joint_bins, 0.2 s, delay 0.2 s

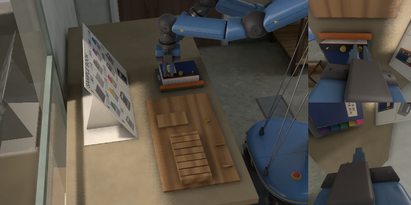R joints -5 7 110 0 -77 -86, 602 -168 109, 64 6 -76, 76 0 64, 0. L joints -19 50 43 0 -93 99, 665 9 74, 0 0 -100, 98 -17 0, 17. Torso joints 658. Base. Camera 877 1413 1109, -8 -76 -64, -99 14 -5

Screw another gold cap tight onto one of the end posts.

128 128 128 128 128 128 0 128 128 129 128 128 38 0 128 128 128 128
